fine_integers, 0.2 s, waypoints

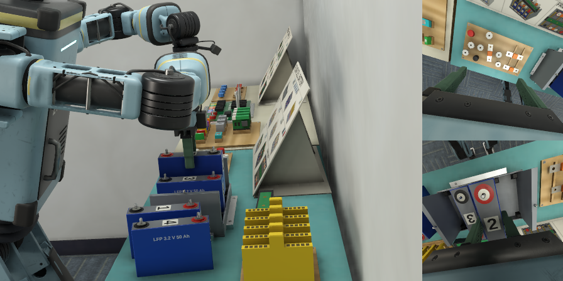R 375 8 130, 0 1 -100, 11 99 1, 39. L 376 333 205, 0 0 -100, 0 -100 0, 110. Base. Camera 440 -1474 572, -1 97 -26, 100 -1 -9
37543,822,13007,-1717,-31354,-116,3886,37579,33348,20513,-31367,31,18,11000,0,0,0

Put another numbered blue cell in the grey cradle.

37547,858,12876,-1717,-31345,-133,2887,37473,33329,20490,-31365,32,33,11000,-62,-20,1
